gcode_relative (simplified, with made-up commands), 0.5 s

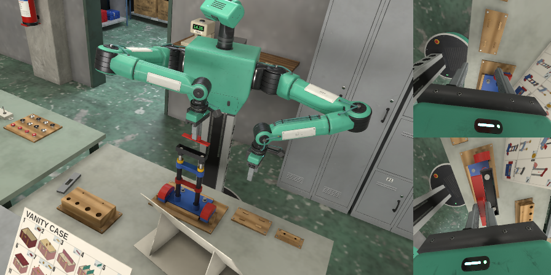R 441 6 403, 0 0 -100, 97 -26 0, 14. L 387 260 240, 0 -1 -100, 98 -21 0, 60. Base. Camera 1537 269 1141, -82 -16 -55, -26 96 10

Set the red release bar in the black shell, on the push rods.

T1 G91 G1 X-4.6 Y5.2 Z-10.8 A0.1 B0.0 C2.0 S0.5
T2 G91 G1 X0.2 Y-0.3 Z0.0
